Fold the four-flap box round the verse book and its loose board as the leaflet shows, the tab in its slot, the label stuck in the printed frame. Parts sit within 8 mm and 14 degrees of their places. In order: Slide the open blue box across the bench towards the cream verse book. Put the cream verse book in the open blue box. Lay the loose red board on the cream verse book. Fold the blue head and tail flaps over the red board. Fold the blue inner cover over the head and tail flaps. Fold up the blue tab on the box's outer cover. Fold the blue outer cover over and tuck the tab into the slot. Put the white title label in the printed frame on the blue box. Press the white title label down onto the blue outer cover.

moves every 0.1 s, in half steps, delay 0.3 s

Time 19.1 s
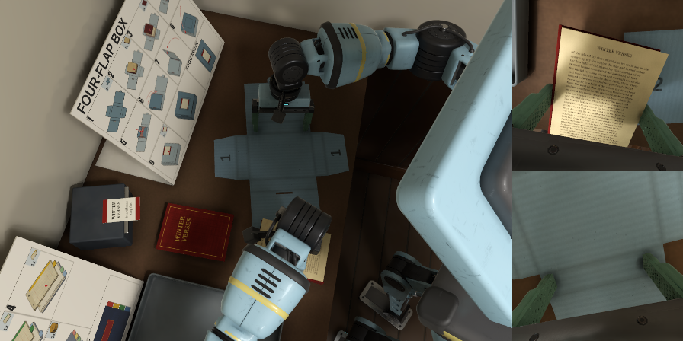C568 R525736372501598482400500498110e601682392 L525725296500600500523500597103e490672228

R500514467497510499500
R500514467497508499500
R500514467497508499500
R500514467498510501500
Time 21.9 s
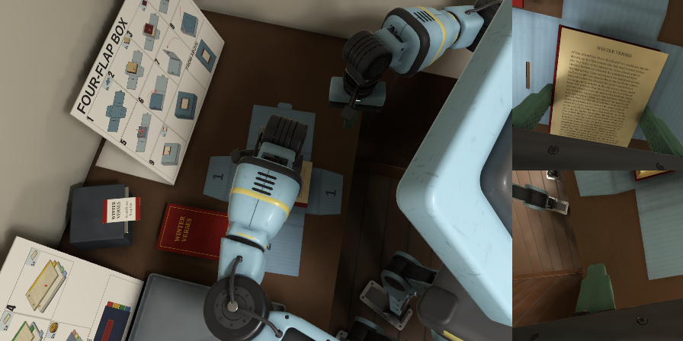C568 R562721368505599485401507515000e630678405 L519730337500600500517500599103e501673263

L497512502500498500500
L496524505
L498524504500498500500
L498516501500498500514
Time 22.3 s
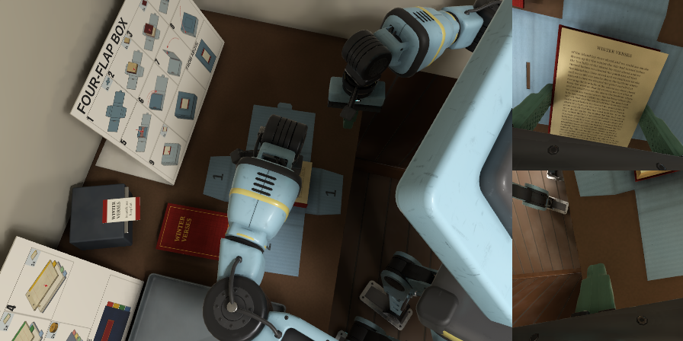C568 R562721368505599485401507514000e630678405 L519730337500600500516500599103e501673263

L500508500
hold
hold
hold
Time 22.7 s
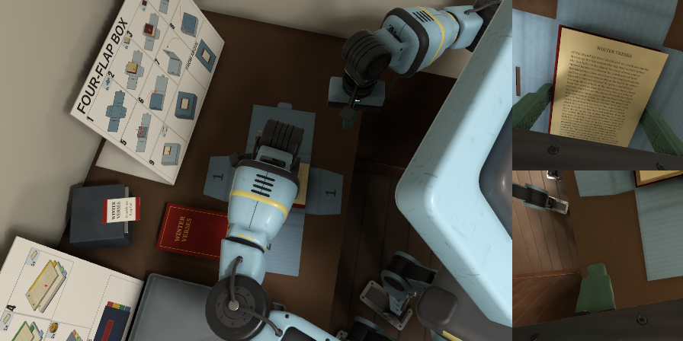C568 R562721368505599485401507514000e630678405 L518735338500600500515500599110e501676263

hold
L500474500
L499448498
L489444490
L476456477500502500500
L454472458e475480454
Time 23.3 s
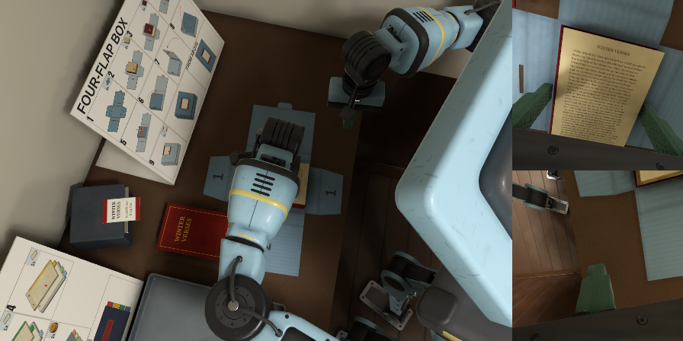C568 R562721368505599485401507514000e630678405 L518729338500600500515500599110e501673263

L437488443500502500500e470486436
L427494435500502500500e472492430
L427496435500502500500e477494431
L428494437500502500500
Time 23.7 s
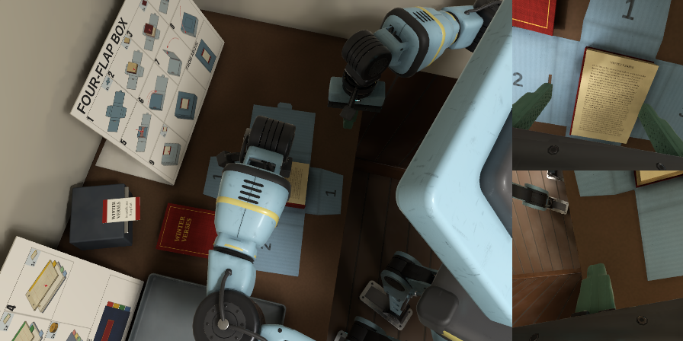C568 R562721368505599485401507514000e630678405 L511723331500600500516500599110e497670258

L428494437500504500500
L427496435
L433496441
L459498462
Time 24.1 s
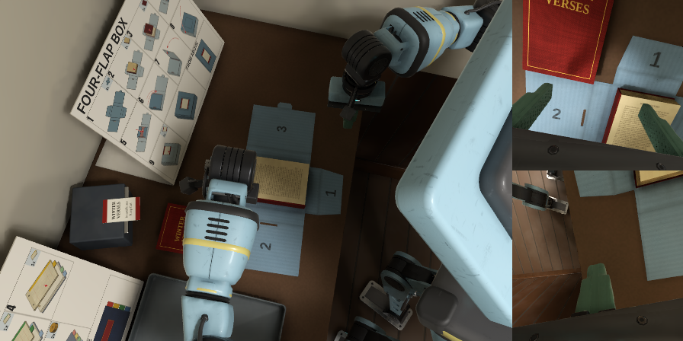C568 R562721368505599485401507514000e630678405 L494722317500600500518500598110e492668242

L487500487498502501500
hold
hold
L478518502500498500500
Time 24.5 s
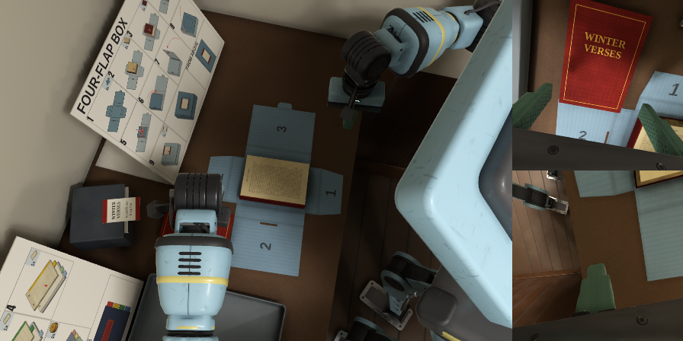C568 R562721368505599485401507514000e630678405 L483721307500600500519500598110e490668230

L459536503
L462544503e502512511
L472540504500498500500e503508508
L485536503
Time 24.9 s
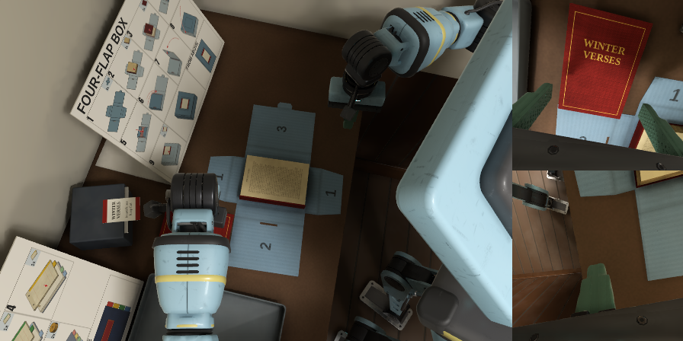C568 R562721368505599485401507514000e630678405 L480724307500600500519500598110e490669231

L494532499
L499520498
hold
hold
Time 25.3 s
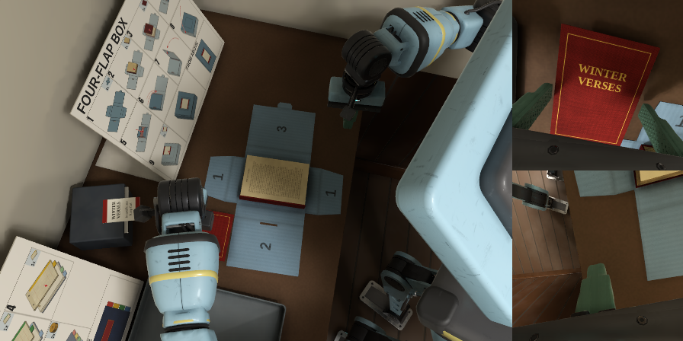C568 R562721368505599485401507514000e630678405 L475733308500600500518500598110e491672233

L500500500500500500490
hold
hold
hold
L501500502500500500495
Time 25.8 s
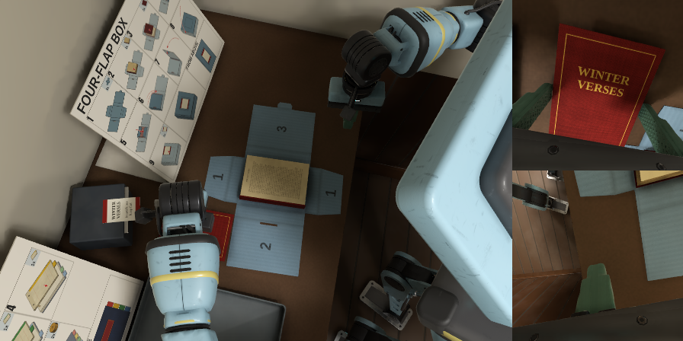C568 R562721368505599485401507514000e630678405 L474734308500600500518500598105e491673233

hold
L500500500
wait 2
L500488500
L501474502
L508456505
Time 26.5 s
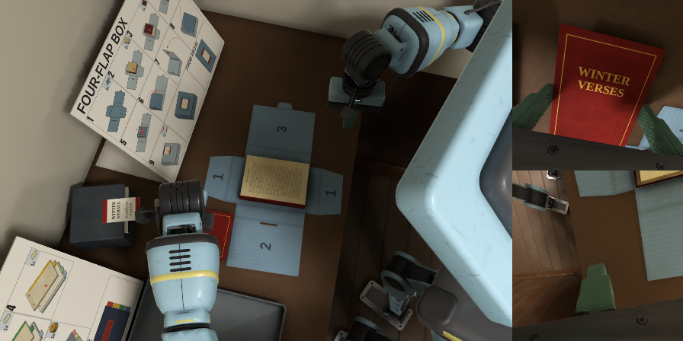C568 R562721368505599485401507514000e630678405 L475734308500600500518500598104e491673233

L520448513
L546464530
L568488546
L578500554500498500500e507500548
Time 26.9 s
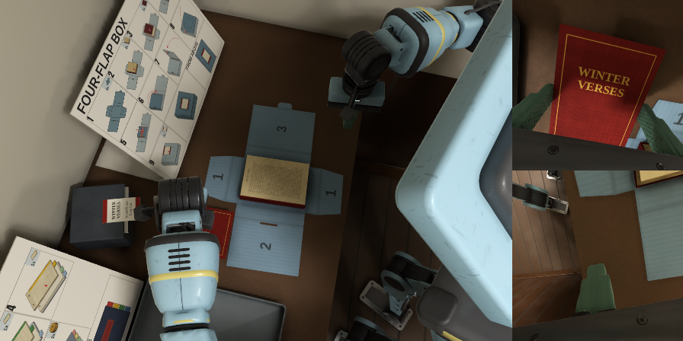C568 R562721368505599485401507514000e630678405 L476727308500600500518500598104e490669233

L579502556e509496551
L581500555
L581500555499498498500
L581502555
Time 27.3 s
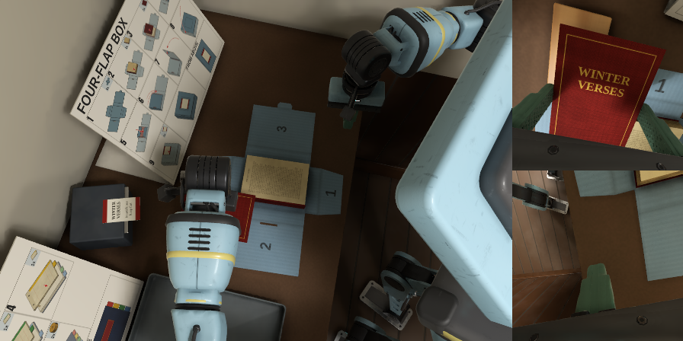C568 R562721368505599485401507514000e630678405 L488724317500600500517500599104e492669240

L578504554
L568512546
L553518535502498499500
L529512519
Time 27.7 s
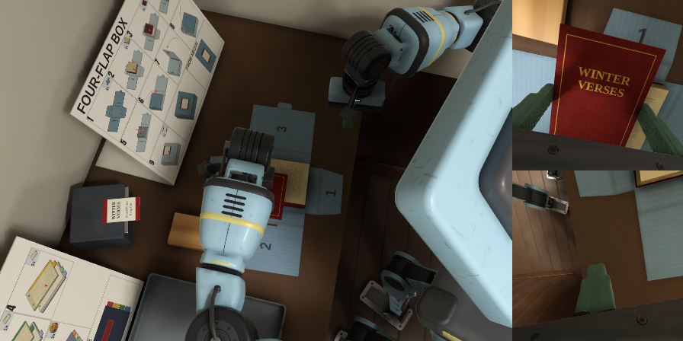C568 R562721368505599485401507514000e630678405 L506724329500600499516501599104e496670253

L509504506
hold
hold
L499514503
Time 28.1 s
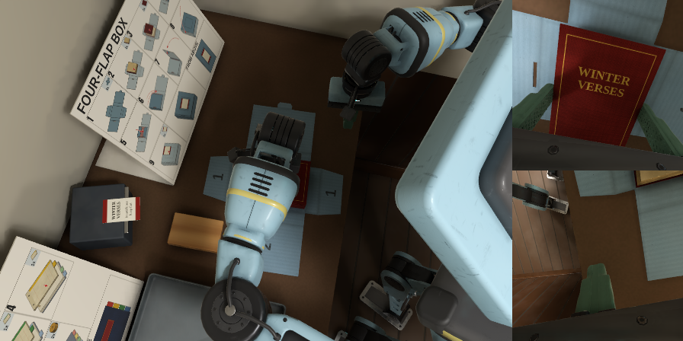C568 R562721368505599485401507514000e630678405 L518727337500600500515500599104e500673262

L500528504
L499526503e502506503
L498516501501500502514
L500510500498498501500
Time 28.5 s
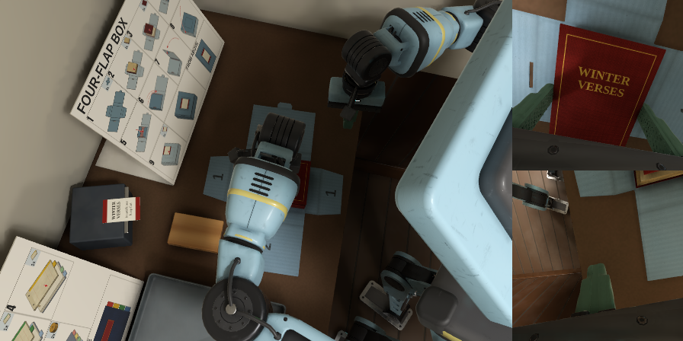C568 R562721368505599485401507514000e630678405 L518730338501600500515500599104e501675263

hold
L500500500
hold
hold
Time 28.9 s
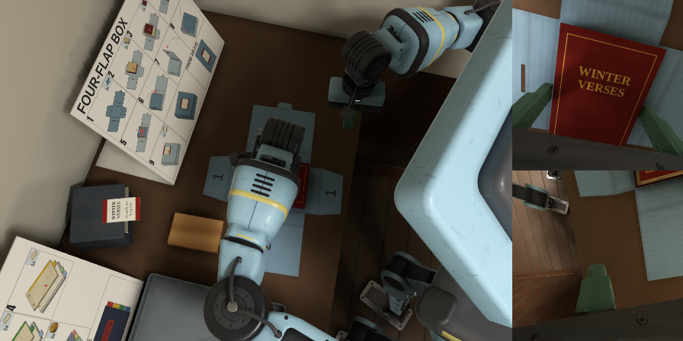C568 R562721368505599485401507514000e630678405 L518732338500600500514500599110e501675263

L494476499500504500500
L487456499498510501483
L471466502498530504500
L456490505496548505469
L449502507497556507500
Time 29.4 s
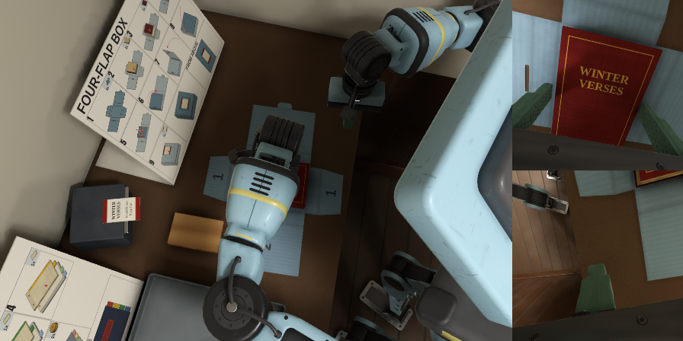C568 R562721368505599485401507514000e630678405 L517729338500600500517500599110e501674263

R500500500 L448506508497558507482
L445506507495558508500e502484506
R500500493 L445504507495558508483e502484506
R501508461504500500500 L446504509497558507500e502490506
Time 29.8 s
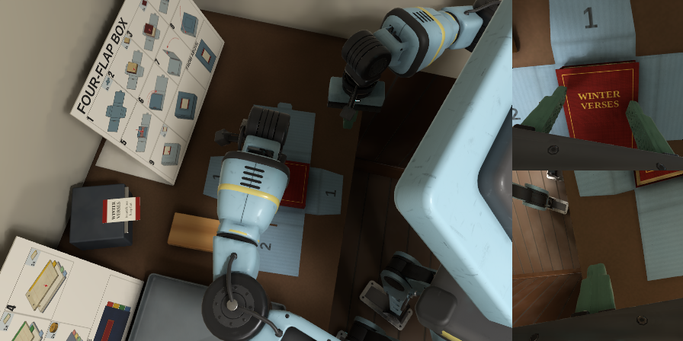C568 R562721368505599485401507514000e630678405 L508726339496600498550504586070e500670263

R502516425509500499500 L448506508497558507483e502494506
R502518408509500499500 L445504507495558508500e503494505
R501518406509500499500 L445506507495558508483e503494505
R501520406511500498500 L446506509495558508500
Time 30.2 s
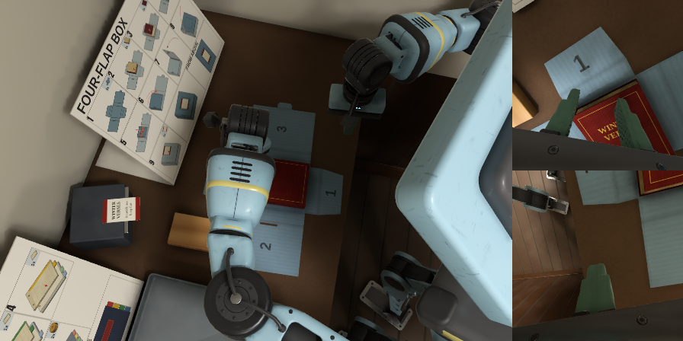C568 R562723359506599488401507514000e625679404 L494728341489599498585511552031e501667265

R502520408509498499500 L446504509497558507484
R502522418508498497500e433500467 L452508507497556507500
R503528434506500498500e444492472 L459514507497550507500
R502536463e474506481 L473530506498532504500
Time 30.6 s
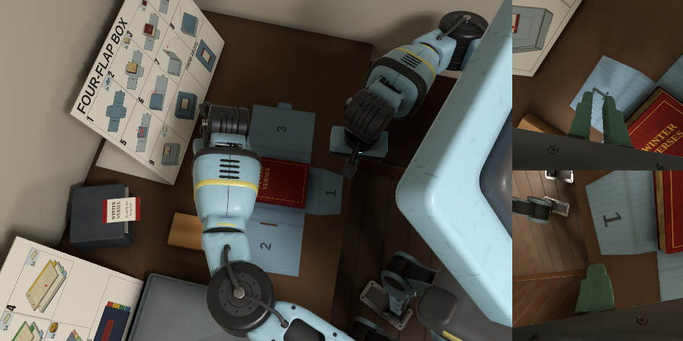C568 R562726341506600495401507514000e615683399 L483729342484599499598516515008e502666266

R501542487500500500500 L485544503
R500534500 L494538502
R500520500 L498524501
R500510500 L498514501
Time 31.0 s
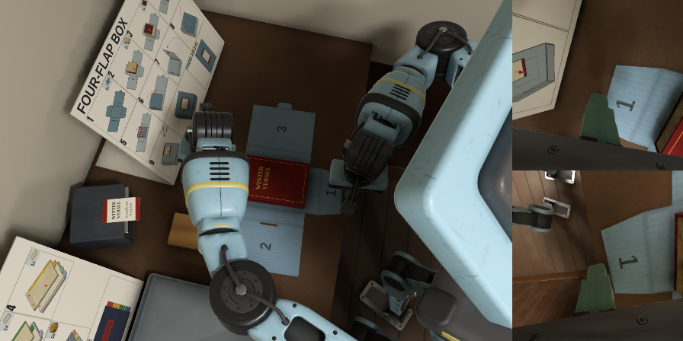C568 R563735330507600499401507514000e604685393 L475735343482598502597519485000e503669268

hold
hold
R496506500 L502510499
R489502502 L505506497
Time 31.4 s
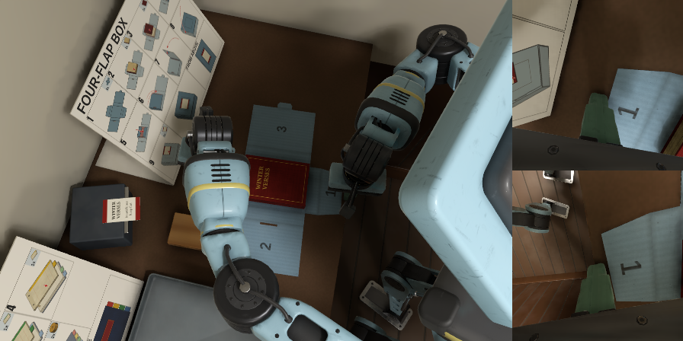C568 R563736330507600499401507514000e604686393 L475736343481598502597519485000e503670268

R485502503 L509504496
R487502501 L514504496
R492500503
R497498502 L504502500
R497496502 L503498501
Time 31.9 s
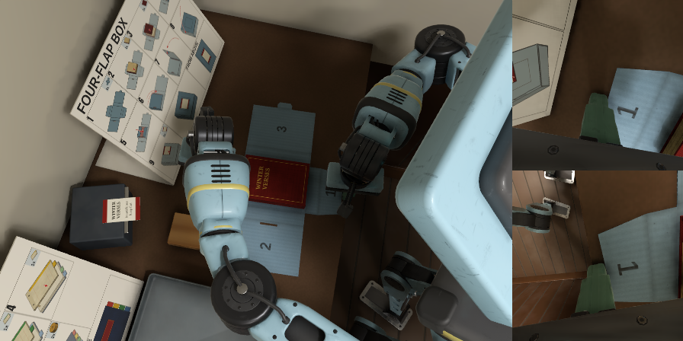C568 R562736330508600499401508514000e603686392 L476736343481598503597519485000e503670267

R496492500 L503494501
R494484502 L504486500500502500500
R494480502 L506482498
R496484500 L507486500
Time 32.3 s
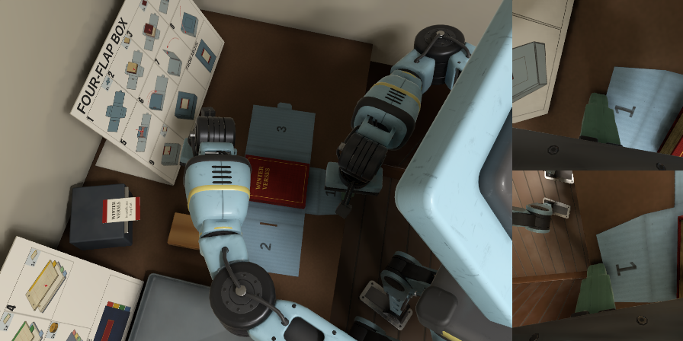C568 R561736330508600498401508514000e603686392 L476736343481598503597519486000e502670267

hold
R497498502
hold
R497496502 L507498500
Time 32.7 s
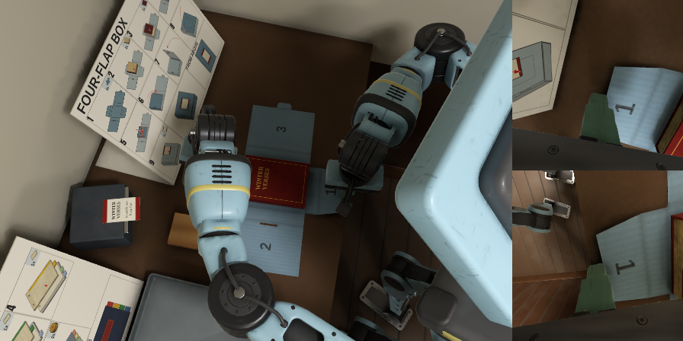C568 R561733330508600499401508514000e603684392 L476733343480598503597520485000e502669266

R492482503500500504500 L512484500500500496500
R485468503502500506500 L518468498498500494500e496478493
R476462504501500509500 L525462498499500491500
R469462503501500509500 L531466497498500489500
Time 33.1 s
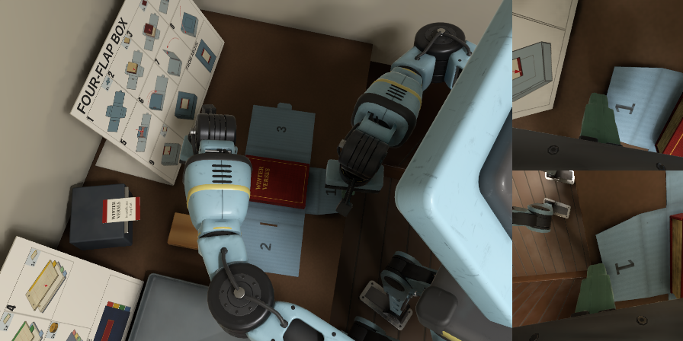C568 R561733330508600498401508514000e603684392 L477733343480598503597520485000e502669266

R463468505500500512500 L537472495499500487500
R470480505501500513500 L530480495499500487500
R512504500502500506500 L488504500500500496500
R551530493500500496500 L451530508499500503500
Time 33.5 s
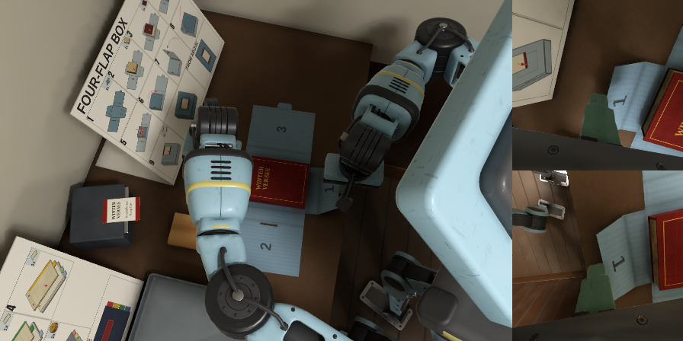C568 R556724331502600499401502514000e600679392 L482725342486599502598514485000e500664265

R547548496 L453548509
R523552499 L477552505501500502500
R503542501501500502500 L496544500500500500500
R490528499500500504500 L509528499500500496500
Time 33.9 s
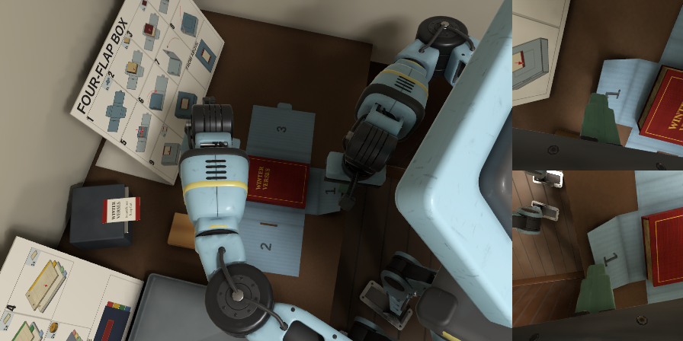C568 R559726330500600500401500514000e602681393 L479726342489599501598511485000e502666267

R479500501500500512500 L518500498500500488500
R472474504503500519500 L526474495499500479500
R458460506503500527500 L539462494495500470500
R449460507504500528500 L548462493494500461500
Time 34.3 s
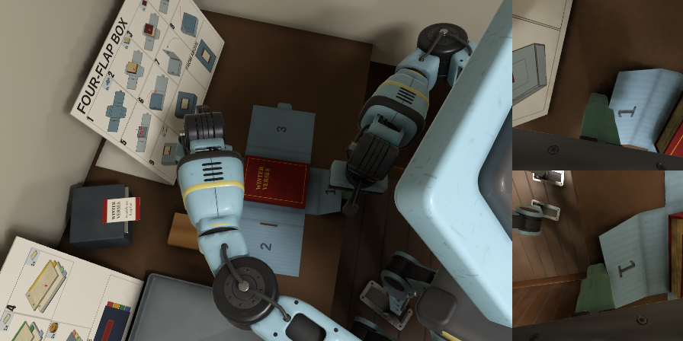C568 R561735330499600500401499514000e605686393 L477735343490599501598510485000e504671269

R449466507504500524500e492478503 L548468493494502461500
R454474506502500518500e491482501 L545476492494502466500
R457484507501500513500e492490498 L545484492496500476500
R458492506500500512500 L543492493499500487500
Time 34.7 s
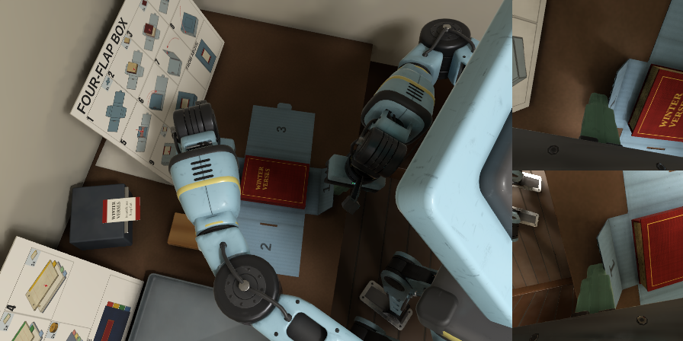C568 R551727331479598503403479514000e604682394 L486728341515599498598484485000e505669271

R460496504495498510500 L539496494506498491500e478506466
R463502505485496507500 L536502493515494493500
R466508506476492504500 L533508493523490495500
R467512505469490501500 L532510494532490498500
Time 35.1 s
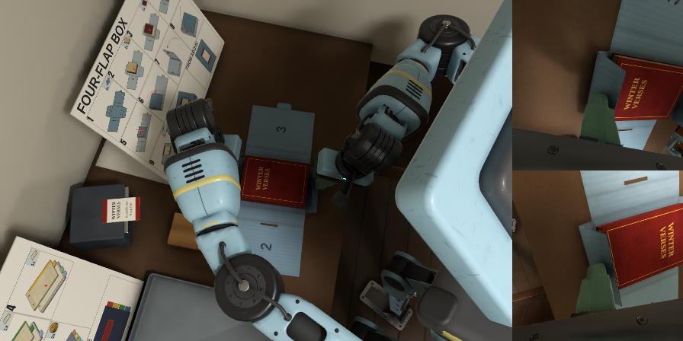C568 R543724333471596503405470513000e603680394 L494725340530595496594470485000e505670270

R474512505463490495500 L526510495535490503500
R481510503462490489500 L519508497535490510500
R483508504467492486500 L517508496533492514500
R483508504472494482520 L515506497529494515500
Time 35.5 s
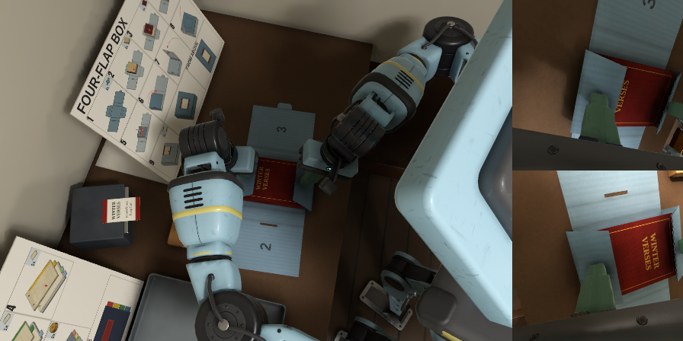C568 R535725334468594486406470513000e607683395 L502726339532594514594469485000e497675256

R483502511479498485500 L509506499518496510500
R483498518485500488540 L503506501
R485496524489500490500
R482496524492498491532 L500504500
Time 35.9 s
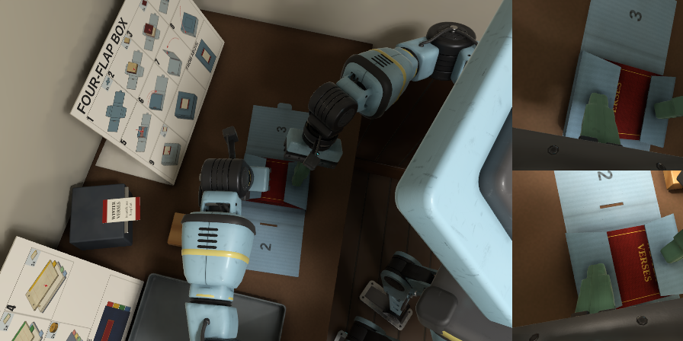C568 R531727335481589458402485514006e608687394 L506728338521589540598484485000e494681239

R481500522493498490500 L500502500
R480502517495500492526
R481502515495500492500
R483502514496500493500
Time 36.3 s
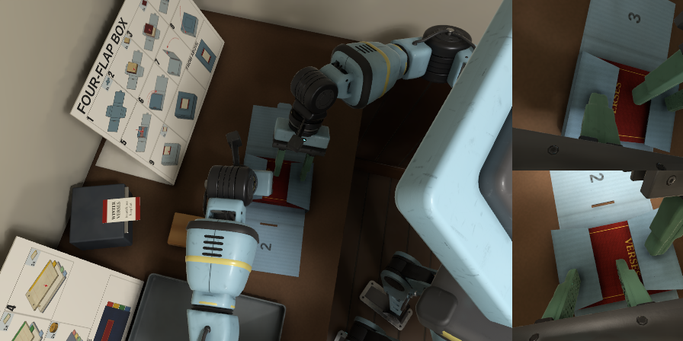C568 R528726339487586451401493514054e606687393 L507728338520589541598484485000e494681239

R480502510498500497500
R481504508e486490493
R488508503
R496512500
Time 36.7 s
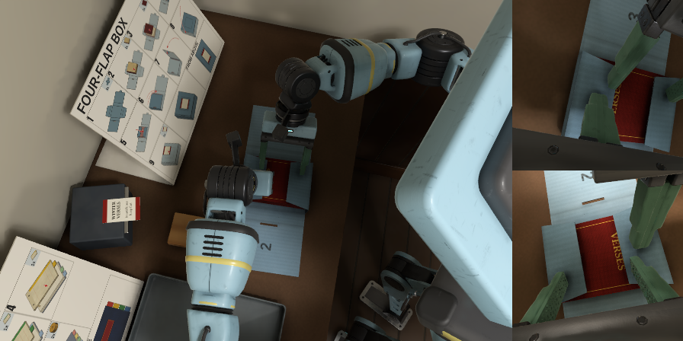C568 R523727342493585447401500514080e602686391 L507728338520589541598484485000e494681239

R500510500
hold
hold
R500508500 L496482457499500503500e488482460
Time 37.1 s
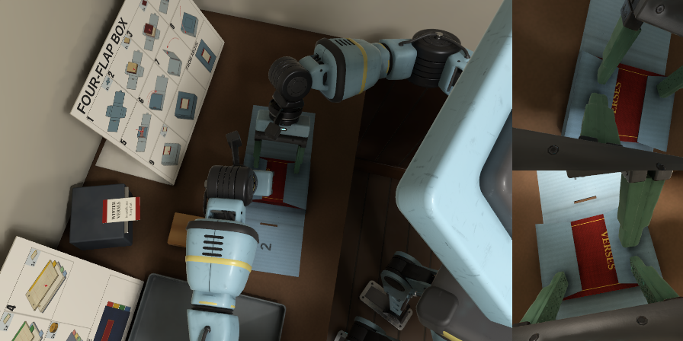C568 R521728343493585447401500514080e600686390 L507729338521589541598484485000e494681239

R500510500 L493466416496496505500
L499476415488476500500
L507494434482456495500
L511506443480446494500
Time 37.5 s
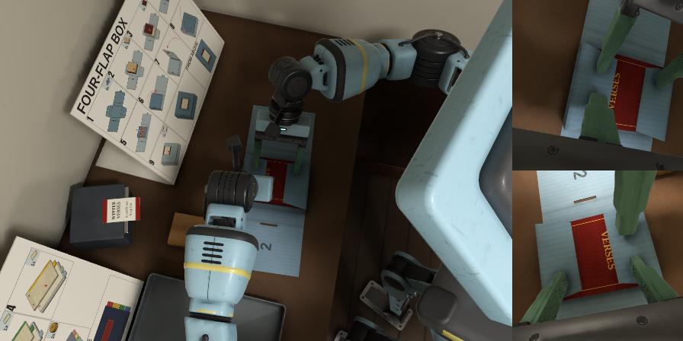C568 R521728343493584447401500514080e600686390 L506726332519589541598486486000e493679235

L511508440480444494500
L511508440481444496500
L512506442481444496500
L512506442480444494500e499490484
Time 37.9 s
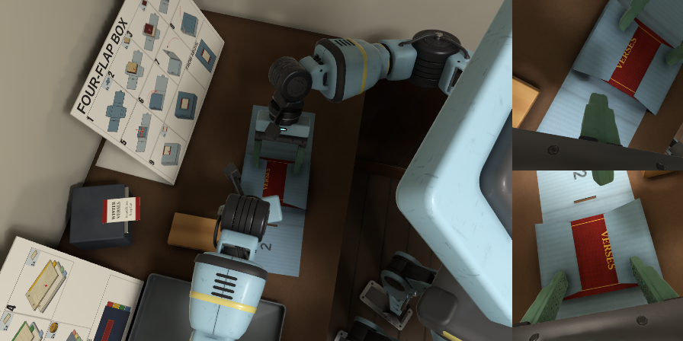C568 R521728343493584447401500514080e600686390 L508725315507594533595484526000e491676222

L514508441480442494500e499490484
L514508441480442494500
L514506441480444494500
L514506441480444494500
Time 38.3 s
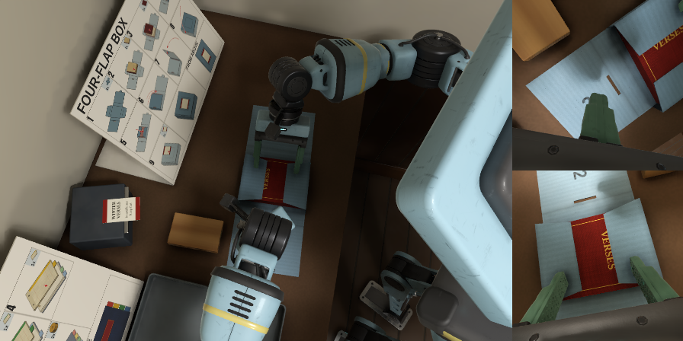C568 R521728343493584447401500514080e600686390 L510726304499598522578487561000e491675218

L515506443481444496500
L516508447480444494500
L514514455482448495500
L508532468489468498500
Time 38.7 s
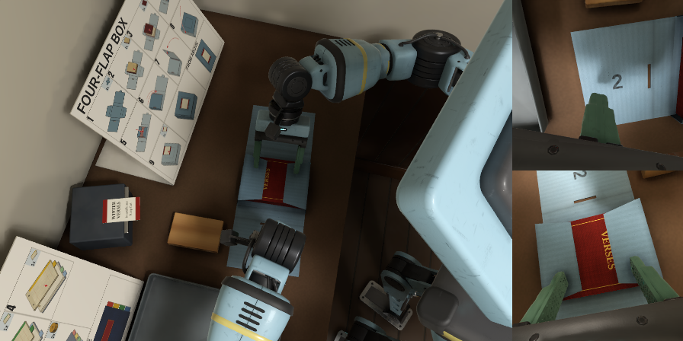C568 R521728343493584447401500514080e600686390 L514727291497600506544496589000e491675215

L504548481494488499500e505514490
L502542492
L500526500
L500512500
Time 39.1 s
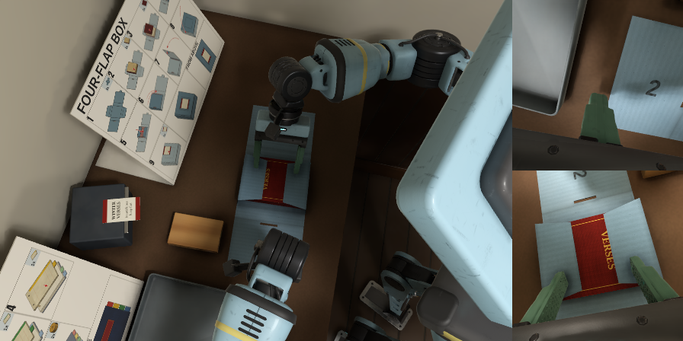C568 R521728343493584447401500514080e600686390 L516732282499600495515505599000e492677212

hold
hold
L498504501
L498508501
hold
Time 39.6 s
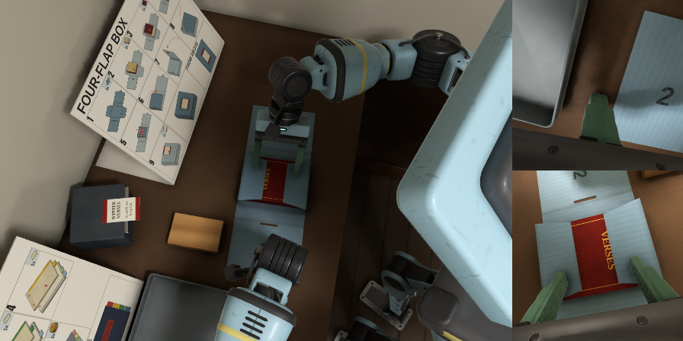C568 R521728343493584447401500514080e600686390 L517737281499600495515506599000e493679211

hold
L505506511
L510504520
L511504521
L505504516502500499500
hold
L500500504
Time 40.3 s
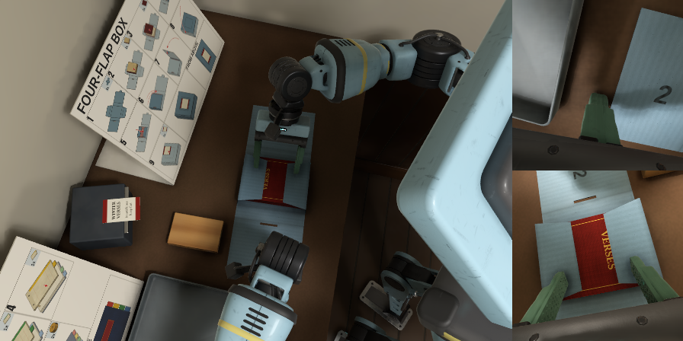C568 R521728343493585447401500514080e600686390 L517737282499600494515506599000e492679213

L499498503
L499494503
L499486503
L500478504
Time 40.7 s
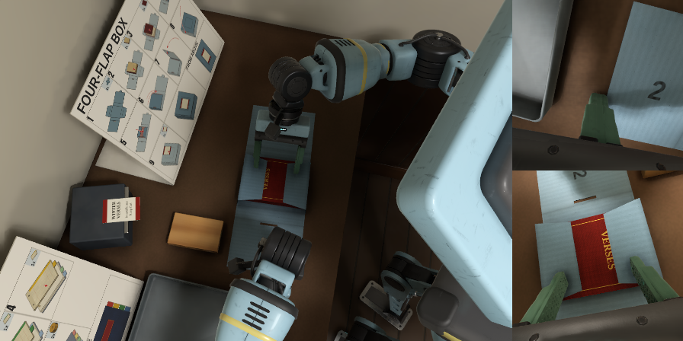C568 R521728343493584447401500514080e600686390 L518737284499600494515506599000e492680215

L501462509504500500500
L501446516509500499500
L504434528513500499500
L505438533515500497500e494472509
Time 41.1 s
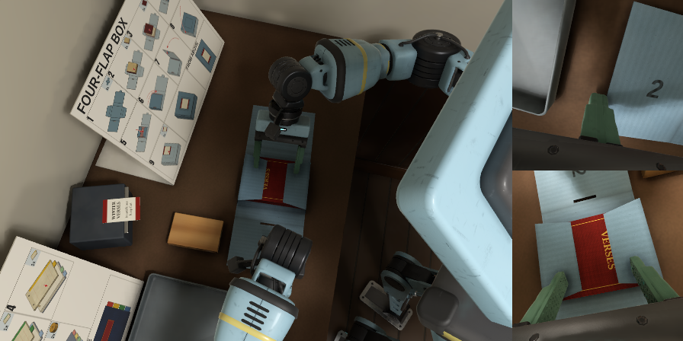C568 R521728343493585447401500514080e600686390 L518731285499600495515505599000e492678215

L501486502506500498500
L499542465496500500500
L500574464494500502500
L504578483
